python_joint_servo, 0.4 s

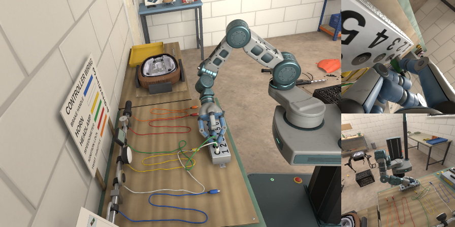R joints 67 -65 43 110 -66 24 -72, 435 122 76, -15 84 -51, -10 50 86, 0, tips 0 18 133, 16 0 160, 0 -20 97, -13 0 159. Torso joints 541. Base. Camera 439 866 790, 17 -78 -60, -98 -12 -12
arm.servo_j([1.171, -1.131, 0.754, 1.916, -1.152, 0.411, -1.253])
arm.gripper.move(0.000)
arm.move_thumb(0.000, 0.018, 0.133)
arm.move_index(0.016, 0.000, 0.160)
arm.move_middle(0.000, -0.020, 0.097)
arm.move_ring(-0.013, 0.000, 0.159)
torso.move(0.541)
base.move(0.000, 0.000, 0.000)

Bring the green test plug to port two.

arm.servo_j([1.169, -1.131, 0.771, 1.914, -1.144, 0.404, -1.267])
arm.move_thumb(0.000, 0.025, 0.126)
arm.move_index(0.002, 0.000, 0.153)
arm.move_middle(0.000, -0.023, 0.098)
arm.move_ring(0.001, 0.000, 0.152)
